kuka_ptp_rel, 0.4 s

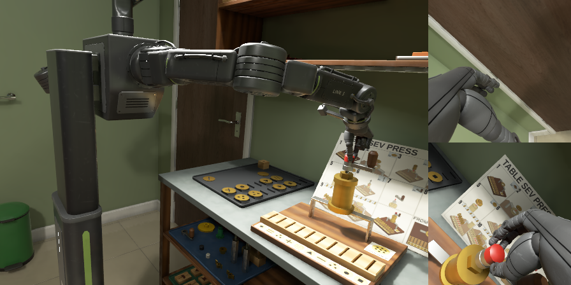R joints 100 84 -109 79 108 -47 -24, 508 -535 1090, -1 0 -100, 98 21 0, 19, tips 4 22 104, 23 52 105, 5 56 106, -8 34 48, -18 33 44. L joints 116 130 -86 117 76 -63 10, 294 608 1241, 31 14 -94, -85 -40 -34, 81, tips 13 10 103, 18 -89 104, 3 -90 105, -11 -90 102, -24 -88 86. Torso joints 850. Base. Camera -287 -917 1304, 60 76 -24, 79 -60 6

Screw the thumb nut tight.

R: PTP_REL {A1 2.17, A2 0.39, A3 2.06, A4 0.42, A5 -1.75, A6 -3.99, A7 1.54}
R: GRIP(41.3)
R: SET_thumb({thumb_x 7.0, thumb_y -10.1, thumb_z 0.1})
R: SET_index({index_x -1.5, index_y 14.8, index_z 0.3})
R: SET_middle({middle_x 0.0, middle_y 8.0, middle_z -0.1})
R: SET_ring({ring_x 0.2, ring_y -0.6, ring_z 4.7})
R: SET_little({little_x -0.3, little_y 0.0, little_z 3.2})
